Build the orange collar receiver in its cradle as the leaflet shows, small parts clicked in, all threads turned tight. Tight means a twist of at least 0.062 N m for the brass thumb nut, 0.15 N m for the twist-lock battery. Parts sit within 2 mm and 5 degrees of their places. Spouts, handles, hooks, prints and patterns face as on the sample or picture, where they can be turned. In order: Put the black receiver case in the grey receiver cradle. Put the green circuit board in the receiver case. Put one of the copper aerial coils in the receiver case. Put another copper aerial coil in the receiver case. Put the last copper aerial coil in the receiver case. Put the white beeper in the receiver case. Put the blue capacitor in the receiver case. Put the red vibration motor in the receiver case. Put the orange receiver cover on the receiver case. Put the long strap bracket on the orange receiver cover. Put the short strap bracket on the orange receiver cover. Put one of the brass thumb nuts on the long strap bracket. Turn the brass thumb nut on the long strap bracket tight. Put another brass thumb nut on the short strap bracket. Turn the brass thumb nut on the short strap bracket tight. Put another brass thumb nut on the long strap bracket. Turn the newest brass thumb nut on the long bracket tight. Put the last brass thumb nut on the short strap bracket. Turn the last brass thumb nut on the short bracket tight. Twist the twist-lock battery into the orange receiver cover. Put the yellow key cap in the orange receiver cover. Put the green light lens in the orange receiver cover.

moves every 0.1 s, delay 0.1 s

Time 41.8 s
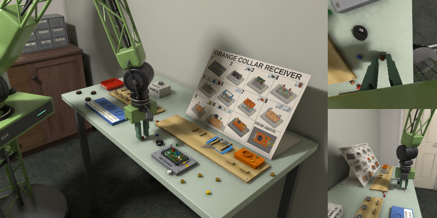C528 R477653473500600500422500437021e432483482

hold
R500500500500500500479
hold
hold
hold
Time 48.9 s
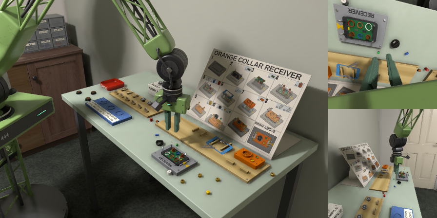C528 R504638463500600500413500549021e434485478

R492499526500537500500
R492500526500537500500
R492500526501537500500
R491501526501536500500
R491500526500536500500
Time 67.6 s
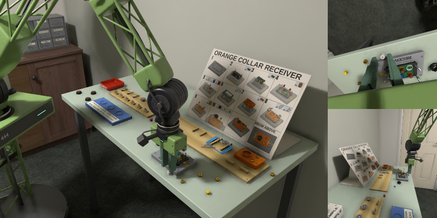C528 R501648422500600500437500578024e435495452

hold
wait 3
R500505500
R500510500
R500512500
R500509500
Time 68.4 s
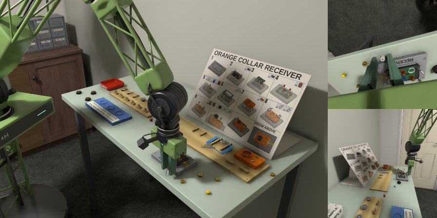C528 R501652422500600500437500578024e436496452

R500506500
R500504500
hold
hold
R500500500500500500475
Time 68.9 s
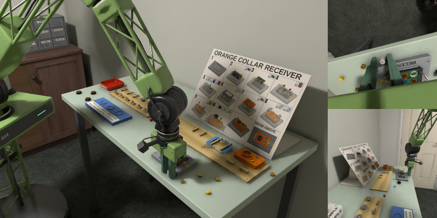C528 R500654422500600500437500578024e438498451

hold
hold
hold
hold
hold
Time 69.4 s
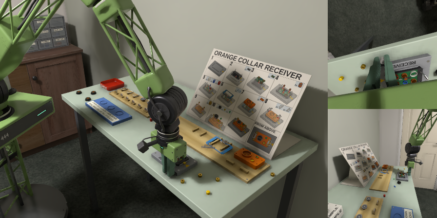C528 R500654422500600500437500578011e438498451

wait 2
R500497500
R500493500
R500488500
R500482500500498500500
R500473504500490500500
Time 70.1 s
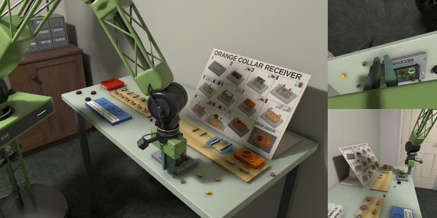C528 R501650422500600500437500578011e436496451

R500468509500480500500
R500475513500471500500
R500486515500465501500
R500496517500462501500
R500499518500461500500
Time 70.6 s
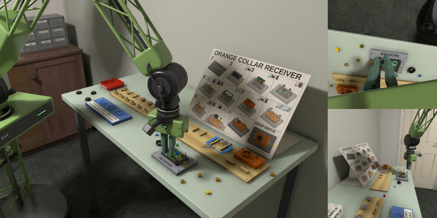C528 R501638428500600500408499540011e431488457

R500499517500461499500
R500500516500461500500
R500501517500461500500
R500503517500462500500
R499506515500465500500
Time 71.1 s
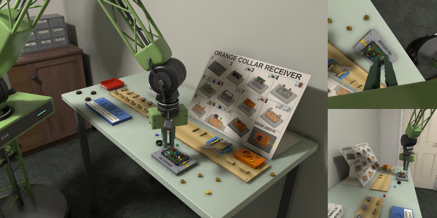C528 R501639437500600500405500468011e431487463

R500511512500470500500
R500514508500482500500
R500514503
R500511500
R500507499
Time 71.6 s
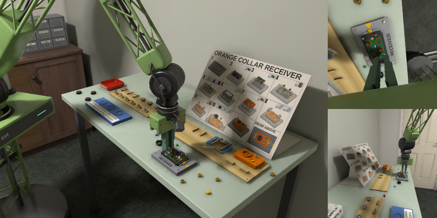C528 R501645442500600500422500437011e434489465

R500504500
R500503500
hold
hold
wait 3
R499504500
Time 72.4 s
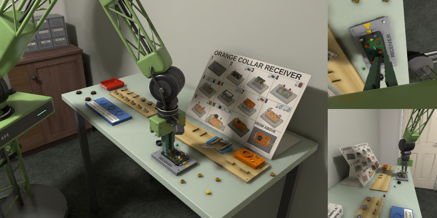C528 R501646442500600500422500438011e435490465

R499508500
R500509500
R500508500
hold
hold
R500502500
